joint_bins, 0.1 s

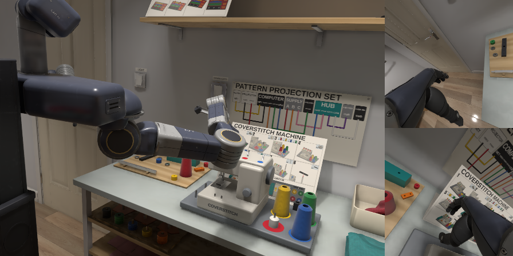R joints 52 83 -74 72 57 -72 34, 636 -365 185, 1 0 -100, 96 -27 1, 55, tips 15 12 124, 23 81 125, 6 82 125, -10 40 66, -21 40 60. L joints 58 95 -71 109 -116 99 -104, 488 270 251, 0 0 -100, -86 -50 0, 96, tips 15 12 123, 21 -106 124, 4 -106 125, -13 -107 122, -28 -104 102. Torso joints 542. Base. Camera -527 -616 579, 92 31 -25, 34 -94 6

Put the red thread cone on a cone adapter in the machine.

119 127 127 131 122 124 140 146 128 128 128 128 128 128 128 128 128 128 128 128 128 128 128 128 128 128 128 128 128 128 255 128 128 128 128 128 128 128 128 128 128 128 128 128 128 128 128 128 128 128
